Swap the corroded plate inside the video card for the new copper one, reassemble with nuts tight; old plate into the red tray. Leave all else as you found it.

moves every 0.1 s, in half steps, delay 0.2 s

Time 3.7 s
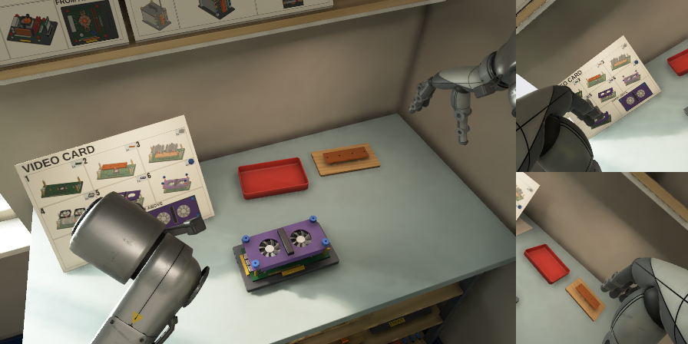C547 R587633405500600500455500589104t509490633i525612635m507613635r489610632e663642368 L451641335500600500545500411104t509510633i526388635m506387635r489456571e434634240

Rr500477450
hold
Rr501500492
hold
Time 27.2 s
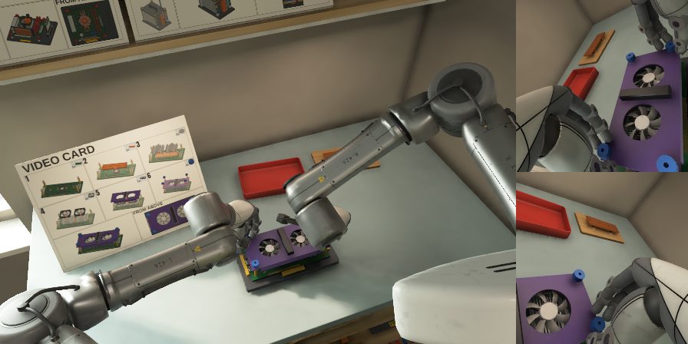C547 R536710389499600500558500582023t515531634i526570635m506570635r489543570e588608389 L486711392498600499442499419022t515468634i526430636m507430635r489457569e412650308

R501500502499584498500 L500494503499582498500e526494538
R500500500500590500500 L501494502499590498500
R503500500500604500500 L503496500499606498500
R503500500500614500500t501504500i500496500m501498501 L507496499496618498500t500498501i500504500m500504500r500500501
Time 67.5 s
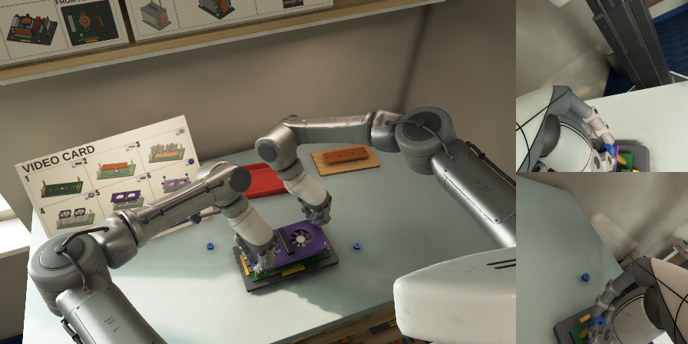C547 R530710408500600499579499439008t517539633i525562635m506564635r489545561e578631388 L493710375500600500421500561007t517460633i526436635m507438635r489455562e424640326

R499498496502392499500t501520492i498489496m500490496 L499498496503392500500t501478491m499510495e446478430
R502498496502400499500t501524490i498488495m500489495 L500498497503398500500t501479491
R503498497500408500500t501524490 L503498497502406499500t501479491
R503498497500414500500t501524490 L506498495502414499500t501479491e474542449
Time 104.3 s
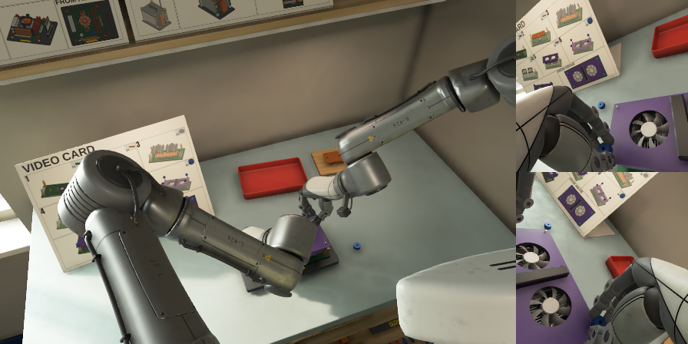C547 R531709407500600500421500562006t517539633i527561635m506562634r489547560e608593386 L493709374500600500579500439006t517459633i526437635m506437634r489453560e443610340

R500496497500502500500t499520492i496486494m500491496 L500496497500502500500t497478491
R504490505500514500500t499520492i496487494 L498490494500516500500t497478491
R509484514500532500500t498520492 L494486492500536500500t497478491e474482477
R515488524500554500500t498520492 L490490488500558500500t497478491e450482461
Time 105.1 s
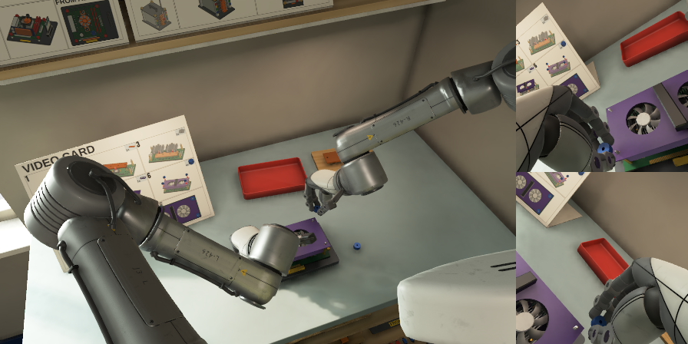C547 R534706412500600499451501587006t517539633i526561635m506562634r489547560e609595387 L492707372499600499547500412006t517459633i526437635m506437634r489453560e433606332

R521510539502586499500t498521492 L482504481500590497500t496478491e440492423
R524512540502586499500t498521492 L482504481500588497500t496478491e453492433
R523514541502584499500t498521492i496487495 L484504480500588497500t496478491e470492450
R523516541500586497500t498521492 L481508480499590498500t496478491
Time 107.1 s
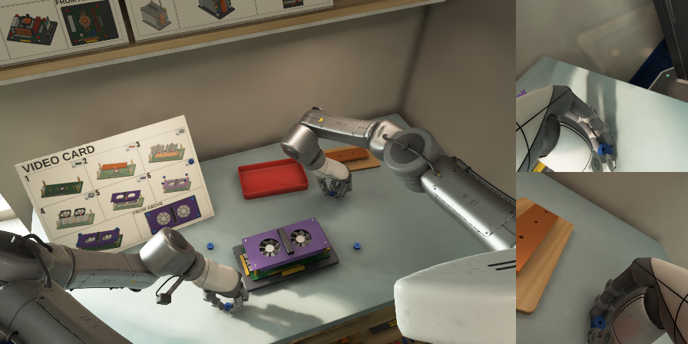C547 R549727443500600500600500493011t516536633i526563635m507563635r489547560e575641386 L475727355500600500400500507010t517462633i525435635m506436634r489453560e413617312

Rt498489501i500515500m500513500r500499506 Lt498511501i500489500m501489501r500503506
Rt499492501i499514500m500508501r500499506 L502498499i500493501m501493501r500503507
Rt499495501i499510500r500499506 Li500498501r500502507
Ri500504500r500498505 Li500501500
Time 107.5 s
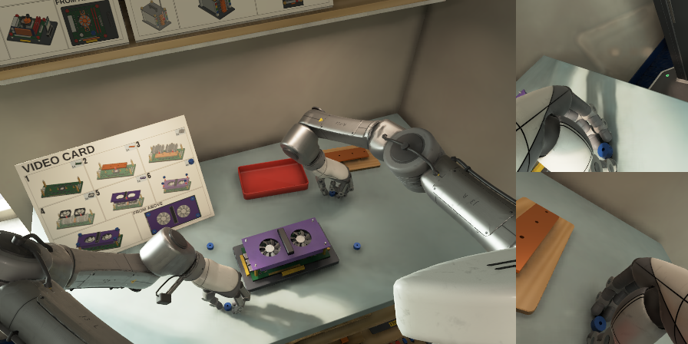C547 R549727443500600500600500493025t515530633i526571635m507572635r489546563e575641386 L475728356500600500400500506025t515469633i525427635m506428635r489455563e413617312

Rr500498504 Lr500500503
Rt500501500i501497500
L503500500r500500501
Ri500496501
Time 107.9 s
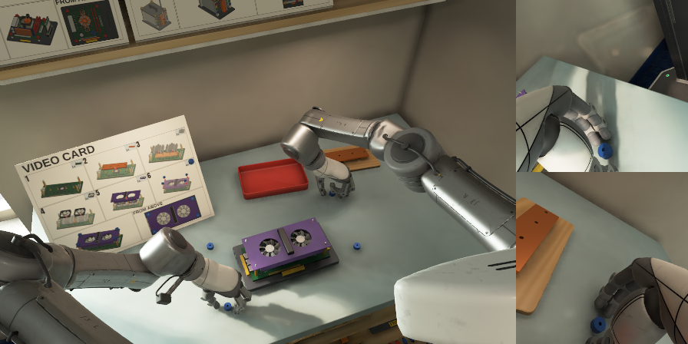C547 R549727443500600500600500493035t515526634i525580635m507575636r489544570e575641386 L475727356500600500400500506032t515473634i525426635m507425635r489457570e413617312

Rt500502499i500501500m500499499
Rt501509498i500498499m500495498r500500499
Rt501515497i499494499m500493498r500500497
R503490497t501517496i499492499m500492498 L502490499
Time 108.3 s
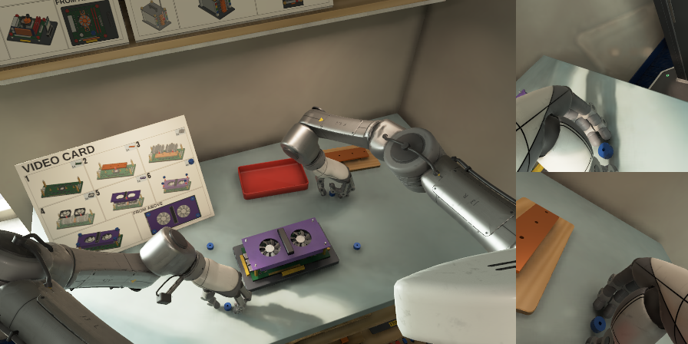C547 R549727443500600500600500493033t515527634i526577636m507575635r489543571e575641386 L475727356500600500400500506032t515473634i525426635m507425635r489457571e413617312

R502472496t499492502i500499501m500504502r500500501 L502474499
R503458495500498500500t497483503i501506501m500510502 L504460499
R504450492500494500500t496479503i501510501m500513502 L507452499e497480490
R506452482500478500500t498485500i500511500m500511500 L516448510500498500500e502482496
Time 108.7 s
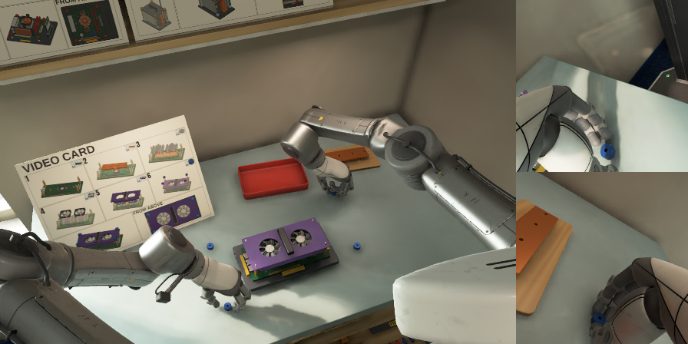C547 R549725443500600500600500493014t517540632i525571635m507569634r489543569e576639387 L475725356500600500400500506032t515473634i525426635m507425635r489457571e413615312

R509456467500450500500t498489500i500511500m500511500 L533444528500492500500e513474513
R513460453498430501500t498490500i500511500m500511500 L548444543498486501500
R515468442498418501500t498490500i500511500m500511500 L564452556498480501500
R514480437497412500500t499492500 L574462563500478500500
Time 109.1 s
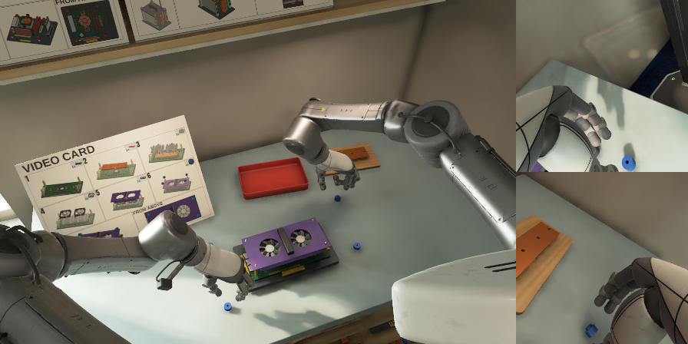C547 R550715440501600501599499513051t513517634i526585635m507585635r489543571e585625390 L478714359500600500400500504032t515473634i525426635m507425635r489457571e414609311

R512484436497410500500 L577470569502478499500
R512486436497412500500 L579478572503476500500
R514486437499412498500e557450487 L579484572503476500500
R514488437500410500500e560454485 L575488568502478499500
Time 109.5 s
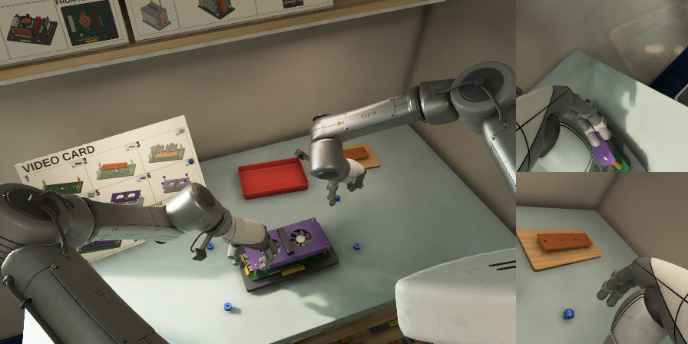C547 R552710427500600500570500572072t511507634i526595635m507595635r489543571e601607390 L493706373500600499401500488032t515473634i525426635m507425635r489457571e423604321

R512488436498410501500 L563492555502480499500
R512486439497416500500 L546496540503486500500
R510486448498430501500 L524498520503492500500
R507488464498450501500
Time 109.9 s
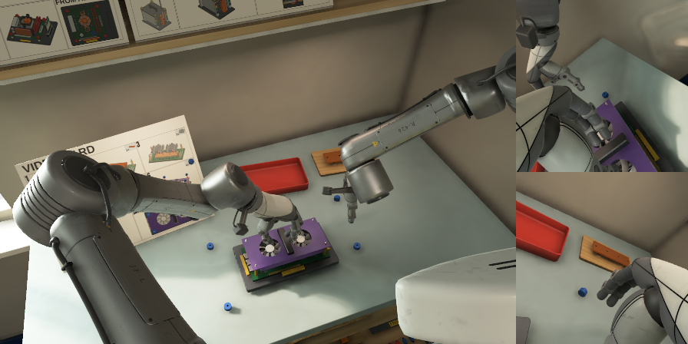C547 R555708413500600500507499600073t511506634i526595635m507595635r489543571e615596386 L509703388500600499404500471032t515473634i525426635m507425635r489457571e436602333

R502494480500476500500
R499498496500494500500 L497500497
hold
R500498500
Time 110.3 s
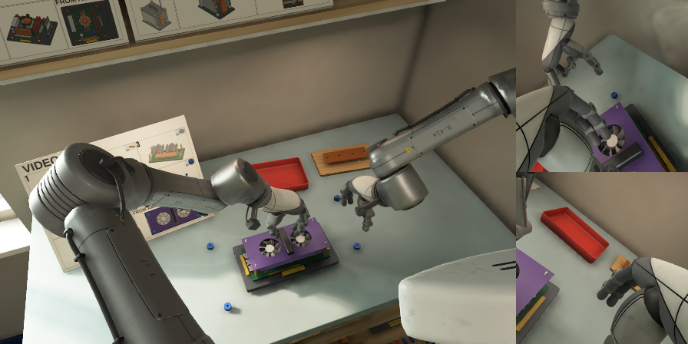C547 R557706405500600501468500595073t511506634i526595635m507595635r489543571e625592383 L512703391500600499405500468032t515473634i525426635m507425635r489457571e438602335

hold
hold
hold
L497498497
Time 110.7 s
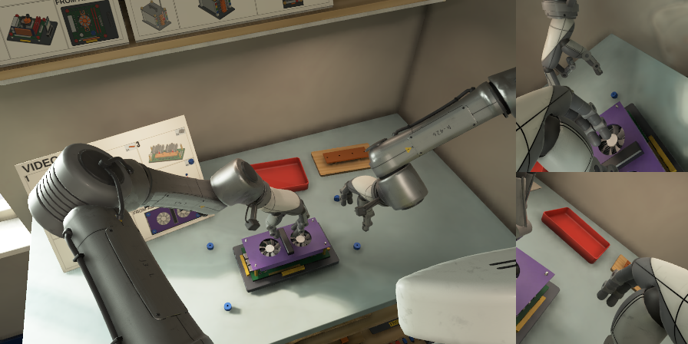C547 R557706406500600500468500595073t511506634i526595635m507595635r489543571e625592383 L512703391500600500405500468032t515473634i525426635m507425635r489457571e438602335

hold
L500498497
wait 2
L500508497
L500524497
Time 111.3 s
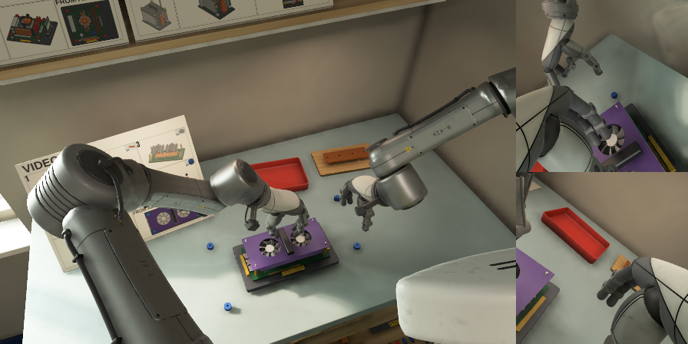C547 R557706406500600500468500595073t511506634i526595635m507595635r489543571e625592383 L512703390500600500405500468032t515473634i525426635m507425635r489457571e438602335

L500532497
L500528497
L500520497t501497500i500503500m500504500
L500510497t501496500i500504500m500505500
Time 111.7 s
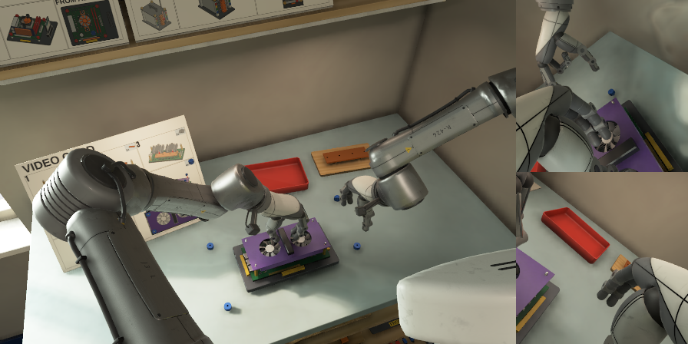C547 R557706406500600500468500595073t511506634i526595635m507595635r489543571e625592383 L512708390500600500405500468032t515473634i525426635m507425635r489457571e438605336

L502504499t501496500m500505500
Lt501496500i500504500m500505500
L499498498i500504500m500505500
Lt500497500i500504500m500505500
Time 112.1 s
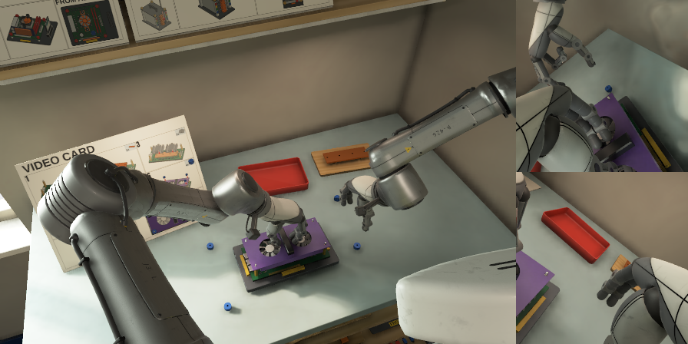C547 R557706406500600500468500595073t511506634i526595635m507595635r489543571e625592383 L512711390500600500405500468024t515470634i525429635m507430635r489457571e438608337

Lt500497500i500504500m500499500
Lt501497500i500504500
Lt501497500i500504500
Lt500499500i500501500m500501500
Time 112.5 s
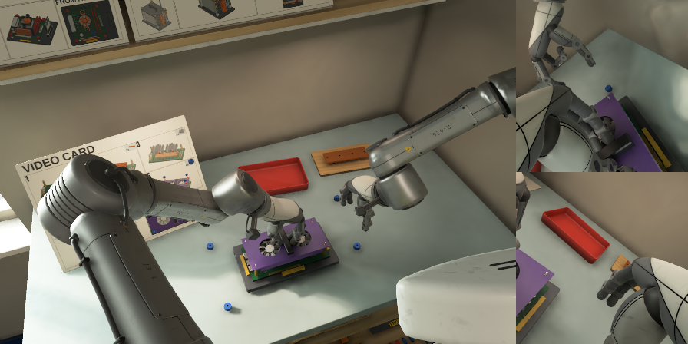C547 R557706406500600500468500595073t511506634i526595635m507595635r489543571e625592383 L512711390500600500405500468016t516466634i525434635m507434635r489457571e438608337

Lt501489497i499505498m500507498r500500499
Lt502479492i498510496m500511495r500500497
Lt503473489i498513495m499512494
L500492497t502475490m499511495r500500497
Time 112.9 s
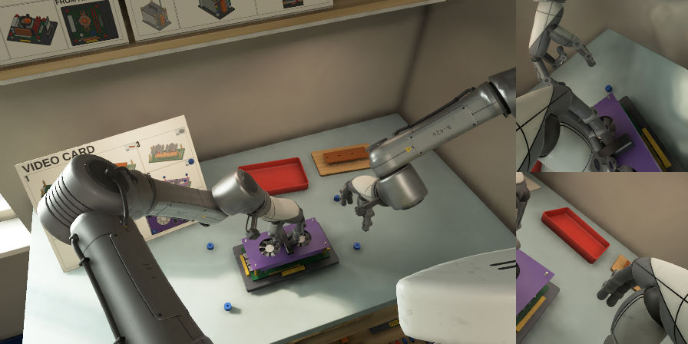C547 R557706406500600500468500595073t511506634i526595635m507595635r489543571e625592383 L512711390500600500405500468012t516464634i525436635m507435635r489457571e438608337

L500484497t502475490i498514495m499511495r500500497
L500480497t502475490r500500497
L500480497t502475490r500500497
L500486497t502475490r500499497
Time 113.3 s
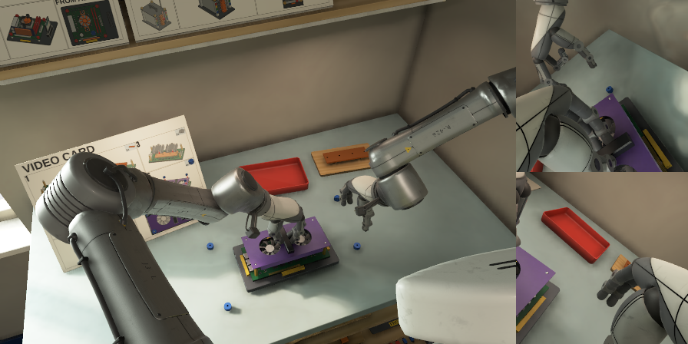C547 R557706406500600500468500595073t511506634i526595635m507595635r489543571e625592383 L512709390500600500405500468010t516462633i526436635m507436634r489456566e438607336

Lt502475490r500499497
Lt502475490r500499497
Lt502475490r500499498
L500496497t502475490
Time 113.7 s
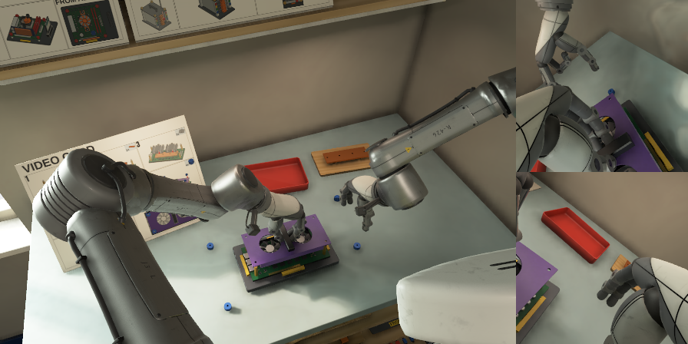C547 R557706406500600500468500595073t511506634i526595635m507595635r489543571e625592383 L512707390500600500405500468010t516463633i526436635m507436634r489455562e438605336

L498482501t502475490r500498499
L497464505t502475490
L489456527t502475490
L477460554t502475490
L468480575499502498500t502475490
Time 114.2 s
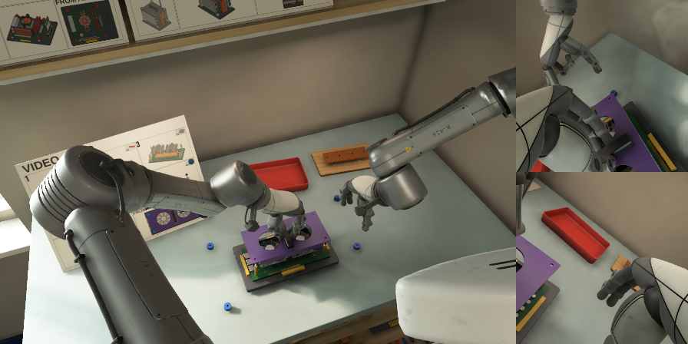C547 R557706406500600500468500595073t511506634i526595635m507595635r489543571e625592383 L511703391500600500405500468010t516463633i526436635m507436634r489453560e438602335

L464504583t502475490
L467526580t502475490
L468542575502500499500t502475490
L472558561t501475490m500511496
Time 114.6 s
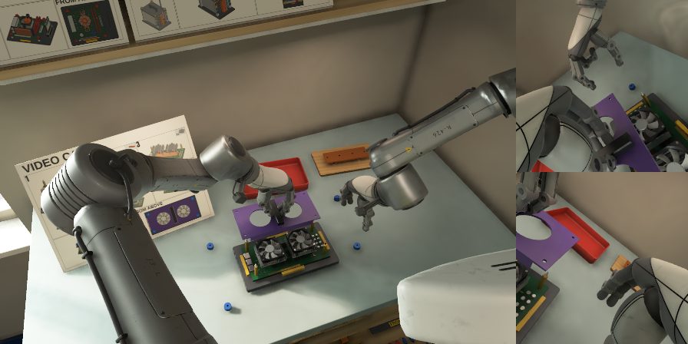C547 R557706406500600500469500595073t511506634i526595635m507595635r489543571e625592383 L505699406501600499405500469010t516463633i526436635m507436634r489453560e441605338

L478570549t501475490
L488568530500498500500t501475490i497514494
L494560512t501475490
L497542503t501475490
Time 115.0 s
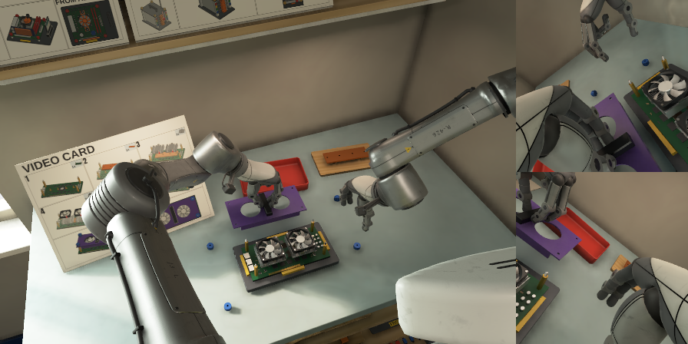C547 R557706406500600500468500595073t511506634i526595635m507595635r489543571e625592383 L499712421502600498405501469010t516463634i526436635m507436635r489453560e448622345

L499528498t501477491i498513495m499510495
L502514496t500490497i500506498m499504498
L502506496t500501500i501500500m500499500
Li500499500
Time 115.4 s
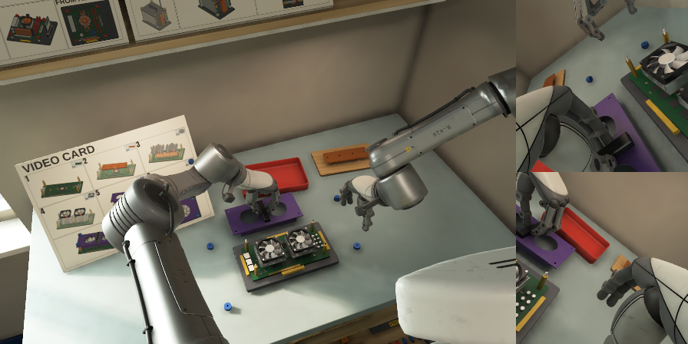C547 R557706406500600500468500595073t511506634i526595635m507595635r489543571e625592383 L498722423502600498405501469010t516463634i525436635m508436635r489453560e450632346

hold
Lt500500499i499499500m500499500
Lt500501500i499498500m500498500
Lt499505500i500494500m500493500r500501502
Lt499509500i501492500m500492500r500502505
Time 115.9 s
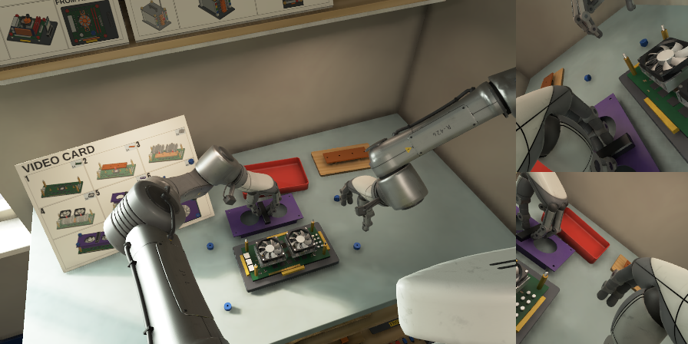C547 R557706406500600500468500595073t511506634i526595635m507595635r489543571e625592383 L498723423502600498405501469015t516465633i525434635m508434635r489453560e451632346

Lt499507500r500501506
Lm499497500r500501506
R499498496 Lr500501505
R478498489 L499488498i500499500r500502504
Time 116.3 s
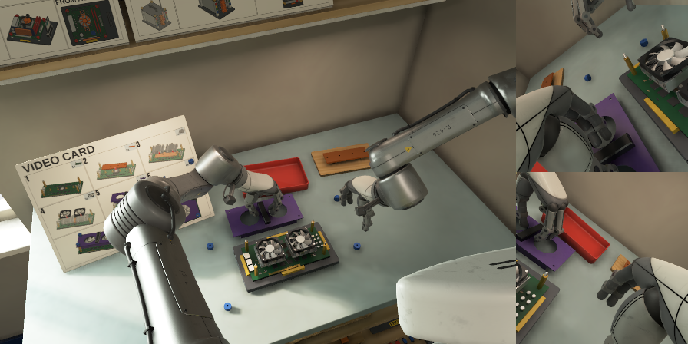C547 R557706406500600500468500595073t511506634i526595635m507595635r489543571e625592383 L498723423502600498405501469031t515473634i526426635m508426635r489455566e451632346

R449496482e445502511 L499472498t500501500i500498500m500499500r500501503
R425494474e423502513 L498462494t499504500i500495500m500495500
R407490465e409504512 L495458491500496500500t499508500i500492500m500492500
R400494463500500500500e405510510 L481456474501478502500t498510500i500490500m500490500
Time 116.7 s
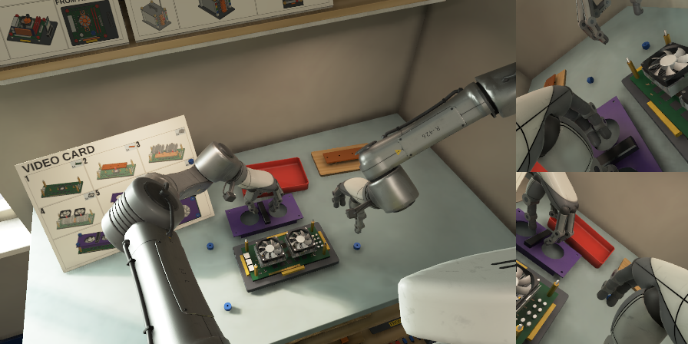C547 R549705403500600500469500595073t511506634i526595635m507595635r489543571e620592384 L498719423502600498405501469033t515474634i526425635m507425635r489457571e450630346

R401500464e405518507 L467456450501454502500t498511500i500489500m500489500
R414506467e416522504 L456464430500438500500t498511500i500489500m500489500
R435512473e434522502 L450476419500430500500t498510500i500490500m500490500
R463510483 L452484418500426500500i500494500
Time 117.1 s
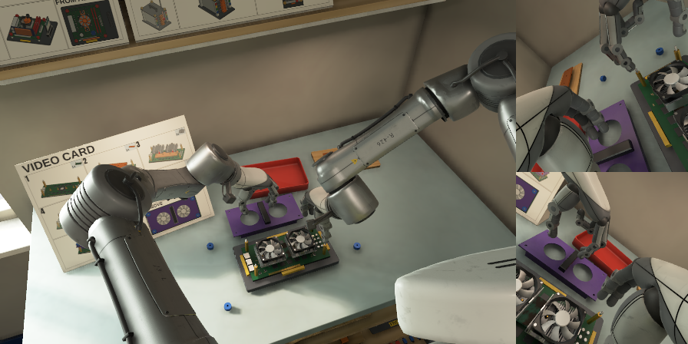C547 R528705396500600500469500595073t511506634i526595635m507595635r489543571e599594386 L493711416501600499416500446057t513486634i526412635m507412635r489456571e441617340

R488504494 L452490418500424500500
L450494419498424501500
L451494421498426501500e481462464
L451494421500426503500e463496458
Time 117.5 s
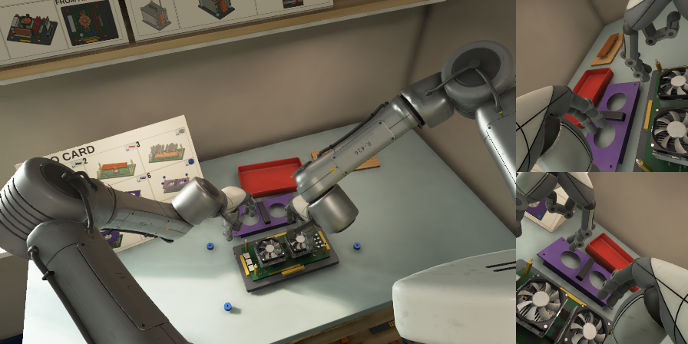C547 R521707393501600500469500595073t511506634i526595635m507595635r489543571e590597386 L482708398502600501459501409073t511494634i526404635m507404635r489456571e429600327

L447496419498426504500e448526452
L455496428495436504500e453536458
L466496445495450504500e465536469
L482498468497470503500e479526484
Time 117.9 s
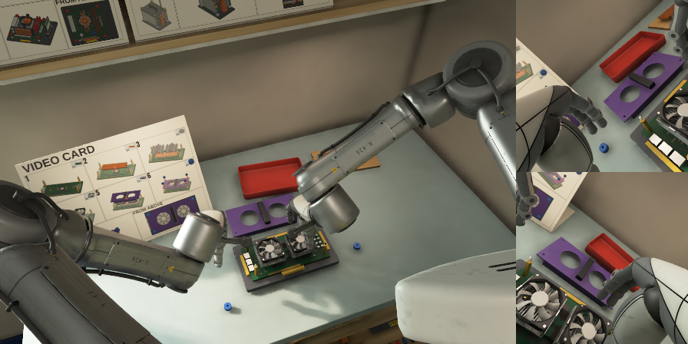C547 R521707393500600500469500595073t511506634i526595635m507595635r489543571e590597386 L470706381502600501514501401073t511494634i526404635m507404635r489456571e420597316

L496500488
hold
hold
hold
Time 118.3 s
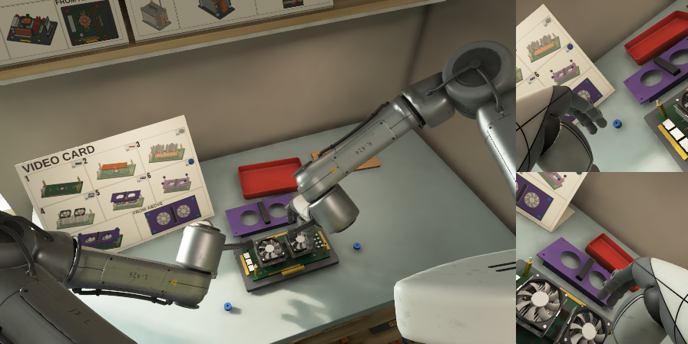C547 R521707393500600500469500595073t511506634i526595635m507595635r489543571e590597386 L466706375501600500532500405073t511494634i526404635m507404635r489456571e415603310

hold
R503498497
R504498499 L504498502
hold
L504498499
hold
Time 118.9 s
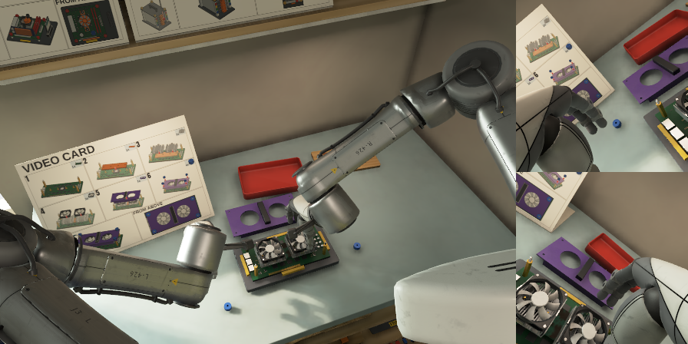C547 R521707393500600500469500595073t511506634i526595635m507595635r489543571e590597386 L466706376500600500532499405073t511494634i526404635m507404635r489456571e415603311

hold
R503512497
R503526497
R502528499
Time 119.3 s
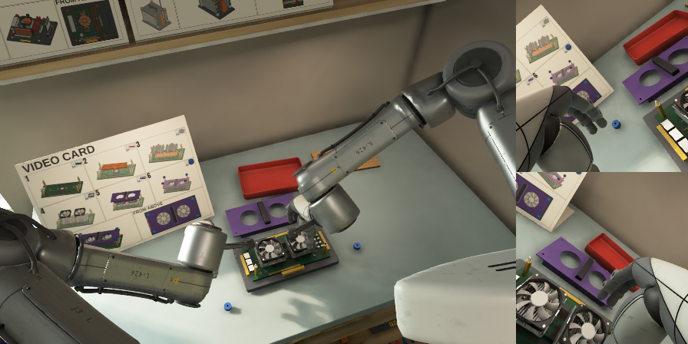C547 R521707393500600500469500595073t511506634i526595635m507595635r489543571e590597386 L467706376500600500531499405073t511494634i526404635m507404635r489456571e415603311

R503526497
R503524497
R503520497i500498500m500498500
R503514497t501503500i500495500m500495500
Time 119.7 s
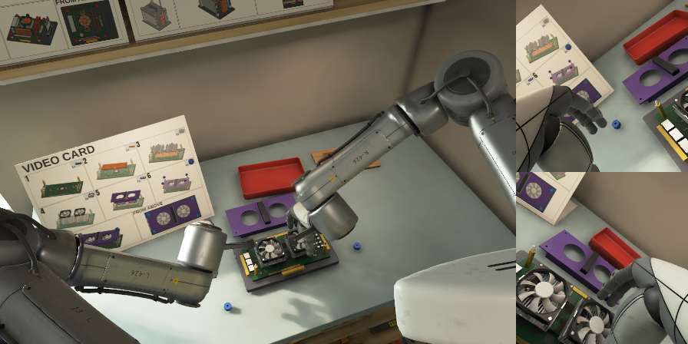C547 R521714393500600500468500595073t511506634i526595635m507595635r489543571e588601387 L467706376500600500531499405073t511494634i526404635m507404635r489456571e415603311

R502508499
Ri500495500m500495500
R502500499t501503500i500495500m500500499
Rt501503500i500495500m500501500
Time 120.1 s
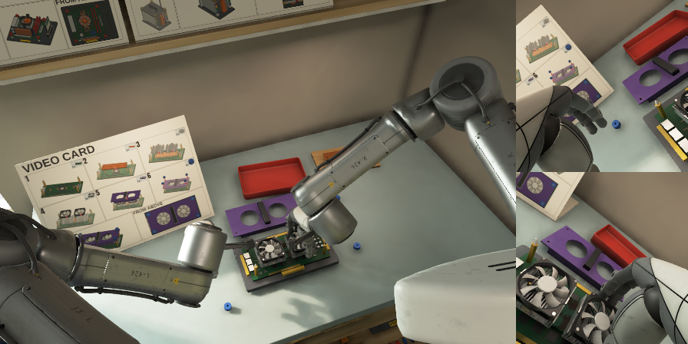C547 R521717393500600500469500595067t512508634i526591635m507592636r489543571e588604388 L467706376500600500531499405073t511494634i526404635m507404635r489456571e415603311

Rt501504500i500495500
Rt501504500i500501500
Rt500499500i500501500
Rt500507499i500496499m500496499
Rt501515498i499491499m500492498r500500497
Rt501522497i499488499m500489498
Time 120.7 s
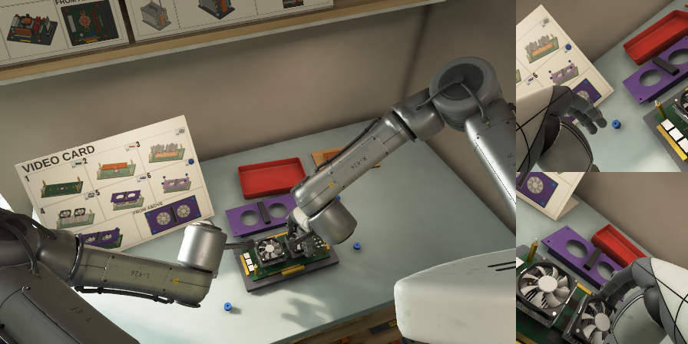C547 R521717393500600500469500595063t512511634i526589636m507592635r489543571e588605388 L467706376500600500531499405073t511494634i526404635m507404635r489456571e415603311

Rt501520497r500500497
Rt501522497i499485499m500490499r500500497
Rt501522497r500500497
Rt501522497r500500497
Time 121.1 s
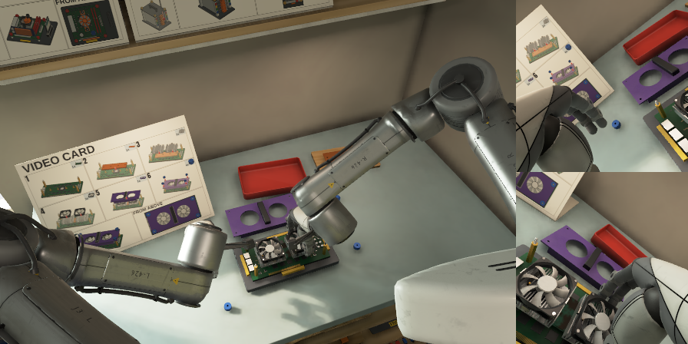C547 R521717393500600500469500595057t513514634i526587635m506588635r489543568e588605388 L467706376500600500531499405073t511494634i526404635m507404635r489456571e415603311

R502492496t501522497i498486498r500501497
R502486496t501523497r500501497
R503482497t501522497r500501497
R503482497t501522497r500501498
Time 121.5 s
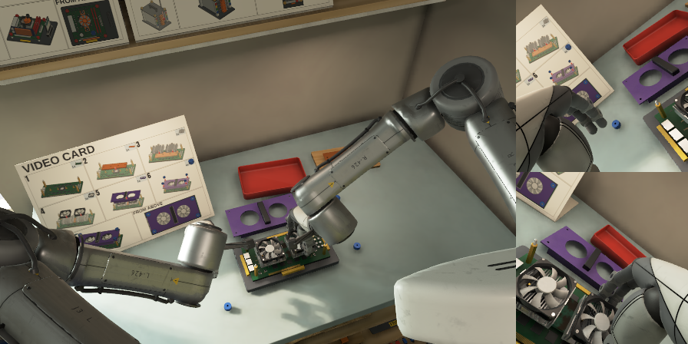C547 R521716393500600500469500595057t513514634i527587636m506588635r489544564e588604388 L467706376500600500531499405073t511494634i526404635m507404635r489456571e415603311

R502488499t501523497
Rt501523496r500502499
Rt501523496
Rt501523496
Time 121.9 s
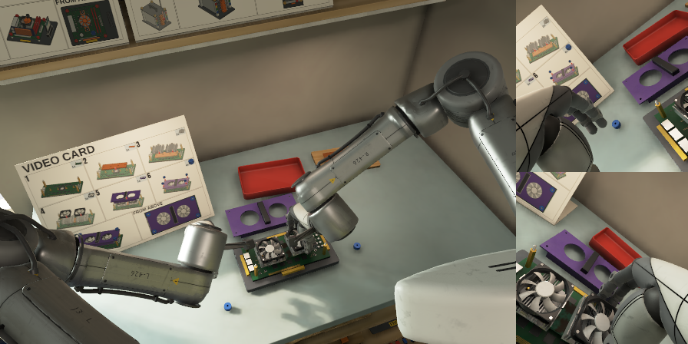C547 R521713393500600500468500595057t513514634i526586636m506588635r489545561e588602387 L467706376500600500531499405073t511494634i526404635m507404635r489456571e415603311

R503492497t501523497
R504472499t501523497
R508448504t501523497 L507498499
R524428517t501523496m501492499 L532496508e510520522
